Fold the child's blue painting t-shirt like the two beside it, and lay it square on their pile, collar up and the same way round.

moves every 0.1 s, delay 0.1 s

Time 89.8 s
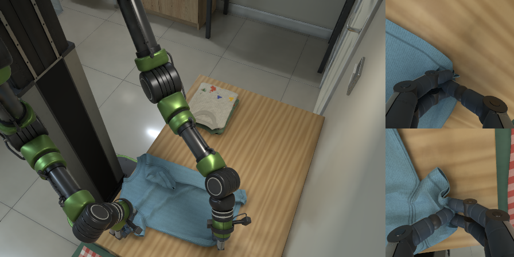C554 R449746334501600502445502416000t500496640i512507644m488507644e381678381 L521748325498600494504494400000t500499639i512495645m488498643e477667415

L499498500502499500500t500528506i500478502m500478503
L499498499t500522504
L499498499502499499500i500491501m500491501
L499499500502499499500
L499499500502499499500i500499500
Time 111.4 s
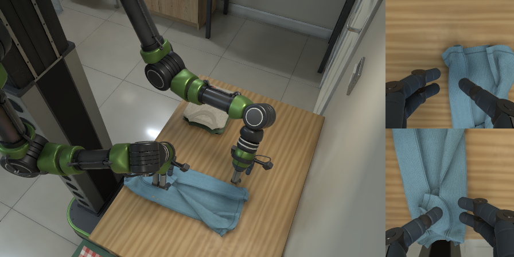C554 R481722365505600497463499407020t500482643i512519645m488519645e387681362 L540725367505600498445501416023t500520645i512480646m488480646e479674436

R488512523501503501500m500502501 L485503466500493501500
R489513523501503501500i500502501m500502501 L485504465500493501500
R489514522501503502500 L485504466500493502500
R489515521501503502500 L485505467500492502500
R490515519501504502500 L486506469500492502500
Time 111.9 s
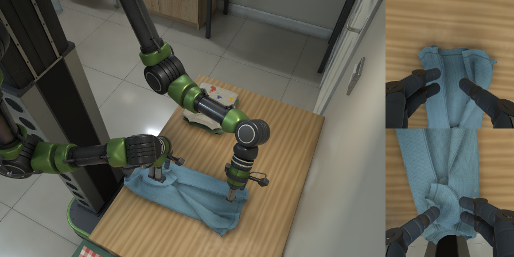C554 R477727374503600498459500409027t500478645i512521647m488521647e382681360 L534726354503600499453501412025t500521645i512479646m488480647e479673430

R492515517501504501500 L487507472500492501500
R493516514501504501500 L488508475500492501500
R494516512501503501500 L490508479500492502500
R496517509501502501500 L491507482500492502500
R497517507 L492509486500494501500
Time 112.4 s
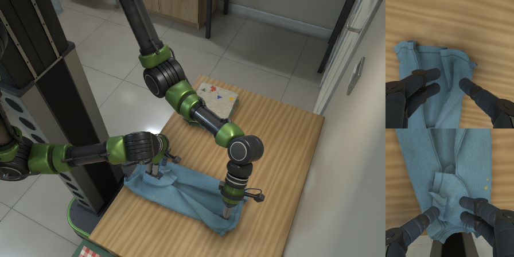C554 R474733380501600499454500411027t500477645i512521647m488521647e379680358 L530729343501600500463500407025t500521645i512479646m488480647e479670424

R498517506 L493510488500495500500
R498517505 L495511491500496500500
R498516505 L495512492
R498516504 L496513493500498500500
R498516503 L496514494500498500500
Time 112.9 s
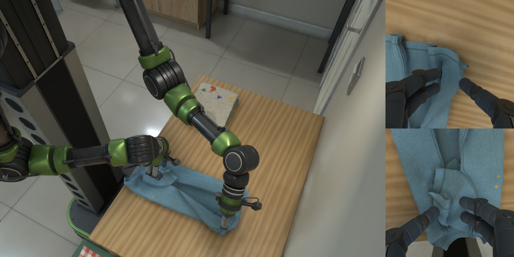C554 R473740382500600500454500411027t500477645i512521647m488521647e379680358 L527733338500600501469501405025t500521645i512479646m488480647e479669422

R499515502 L497514496
R499514502 L498513497499498500500
R499512502 L498512499
R499510502 L499510499
R499507501 L499507500500499500500
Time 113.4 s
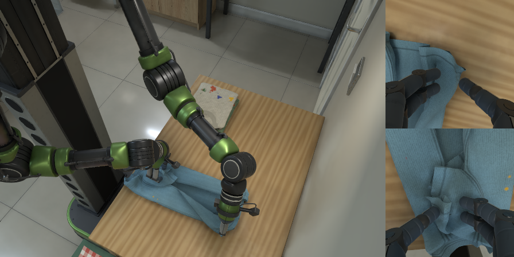C554 R473746383500600500454500411027t500477645i512521647m488521647e379680357 L526739336500600500471500404025t500521645i512479646m488480647e479668420

hold
L499501501
hold
R500500501
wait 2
L499501501
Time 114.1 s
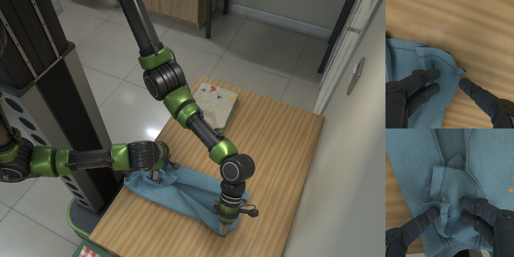C554 R473747383500600500454500411027t500477645i512521647m488521647e379680357 L526741336499600500472500404025t500521645i512479646m488480647e479668420

R499500501 L499504501501500499500
R499501501 L499507501
L500509500
L500511500501500500500
R500501501 L499512500502500500500
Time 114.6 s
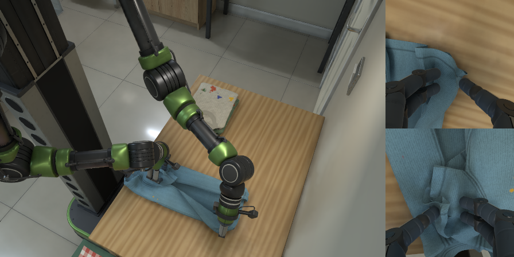C554 R473748383500600500454500411027t500477645i512521647m488521647e379680357 L526743336500600501472501404025t500521645i512479646m488480647e480668419

R500502500 L499512501
L499512501502500499500
R499502500 L499512501
R499501501 L499511501502500499500
R499501501 L499510501
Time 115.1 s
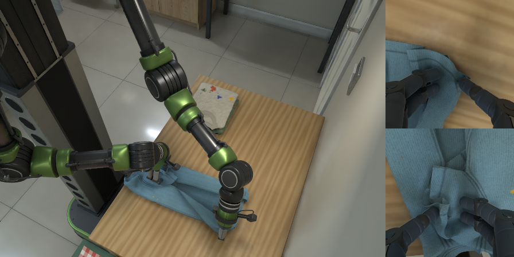C554 R473748383500600500454500411027t500477645i512521647m488521647e379680358 L526748336501600504472504404025t500521645i512479646m488480647e481666417

L499508501
hold
hold
hold
hold
hold
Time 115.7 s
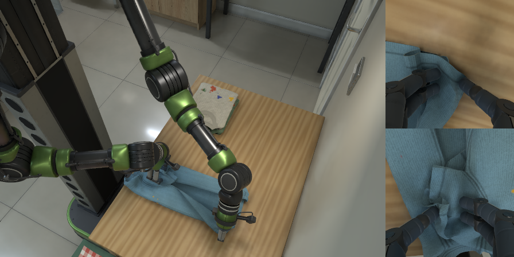C554 R473749383500600500454500411027t500477645i512521647m488521647e379680357 L526750336501600505472505404025t500521645i512479646m488480647e482664415

L499502501
hold
Re500504500 Le499505501
Re499509500 L500501501e498512503
Re499515500 Le496520505
Re499520500 Le496525506
Re499523500 Lt500501501e495529506
Re499525500 Le495530506
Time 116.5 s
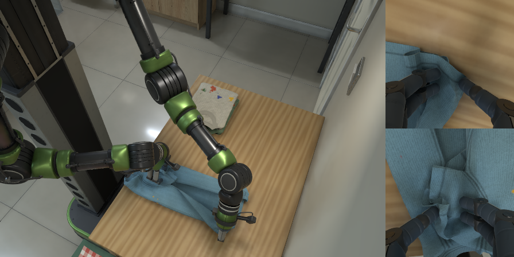C554 R473749383500600500454500411027t500477645i512521647m488521647e379684357 L526750336501600505472505404025t500521645i512479646m488479647e481669416

Re500525500 Le496529505
Re500523500 L499502502e497527504
Re501520500 Le498522503
Lt500502500
hold
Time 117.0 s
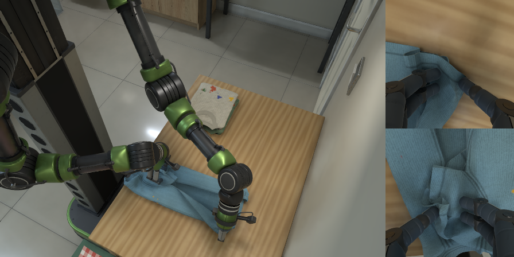C554 R473749383500600500454500411027t500477645i512521647m488521647e378693357 L526750336501600505472505404025t500521646i512479646m488480647e479680418

Lm500500499
R500501501
Lm500499500
L499502501
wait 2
R499501500i500501499 L499501501504500499500m500500501
R499502500 L498500500508500498500
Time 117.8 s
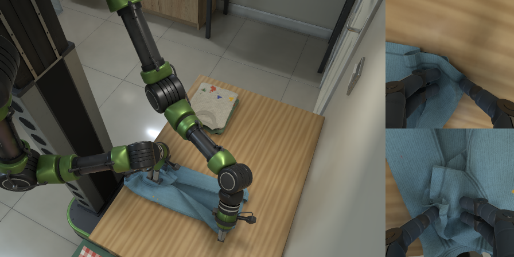C554 R473749383500600500454500411027t500477645i512521647m488521647e379694357 L526750336501600505472505404025t500522645i512479646m488479646e479682418

L498500499511500497500
L498499499512500496500
Ri500500501 L498499499512500496500
L499499500511500497500
L498500499508498498500t500502501
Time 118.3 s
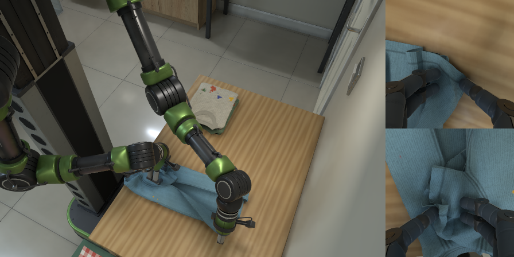C554 R473749383500600500454500411027t500477645i512522646m488521646e378694357 L526750335505598517473518405025t500521645i512479646m488479647e480678413

L498501497504497499500
L497501495502495500500
Rm500501501 L497501494501494500500
L497501492500493500500
Ri500501501 L497501491499492500500
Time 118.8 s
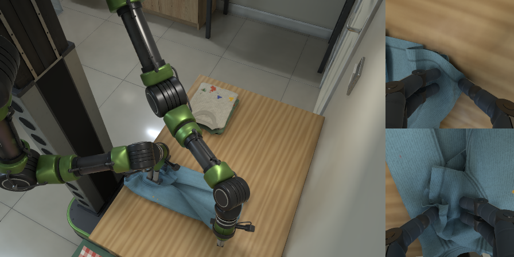C554 R473749383500600500454500411027t500477645i512521646m488521647e378694357 L525750334505597524477524406024t500520645i512479646m488479647e481675409

L496501490499492500500t500504502
R500501501 L496501490499491500500
L496501489500491500500
L496502488499490500500t500505501
L496502488499490500500
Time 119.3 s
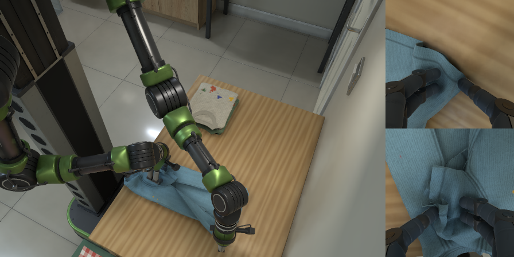C554 R473749383500600500454500411027t500477645i512521647m488521647e379694357 L525750330503597523486523404024t500520646i512479646m488479647e481673406

Rm500501500 L495502488499490500500t500506501
L495501488500491500500
Ri500501500 L495501488499491500500t500507502
L496501489499491500500e501494490
Rm500501500 L496501490499491500500e501494490
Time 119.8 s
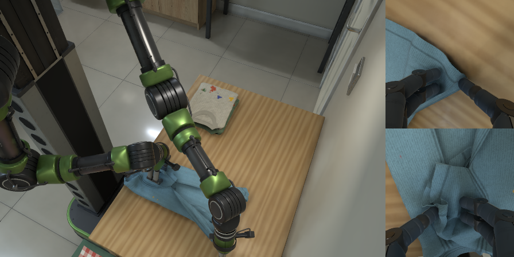C554 R473749383500600500454500411027t500477645i512522647m488521647e379694357 L523750325500597522499522403024t500521645i512479646m488479647e482669402

L497502490500492500500e501492490
L497502491500492500500t500506501e502491489
L497502492500493500500e502491490
Rm500501500 L497502493500494500500e501491492
Lt500507501e501493494
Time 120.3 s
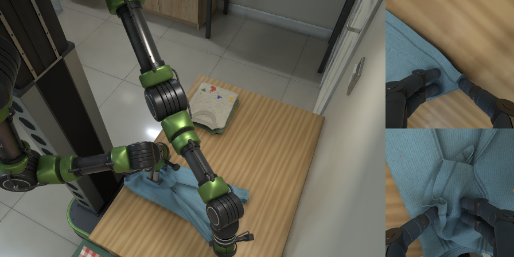C554 R473749383500600500454500411027t500477645i512522647m488522646e379695357 L522750320498598521510521403025t500521645i512479646m488479647e482667398

L498501498t500507502m500501499
Lm500502499
Lt500508502
Ri500500499
hold
Lt500507502
Ri500499500m500500501
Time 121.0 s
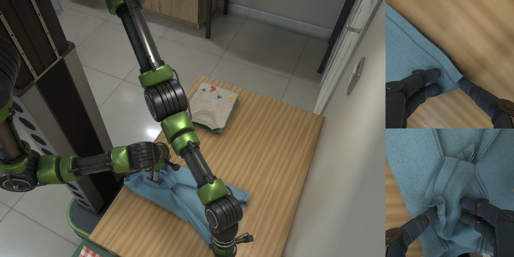C554 R473749383500600500454500411027t500477645i512522646m488522647e379695357 L521750319497598521513521403025t500522645i512479646m488479646e482666397

Ri500501501m500501501 Lm500502500
Rt500503499i500499500m500499500
Rt500507498i500496499m500496499
Lt500507502
Rt500504499
Rt500501500i500499500
Rt500499501m500499500
Rt500498501i500500501
hold
Rm500500501
hold
Lt500506502
Lt500507502i500499500m500500499
L500502503497503500500t500510502i500497500m500498499
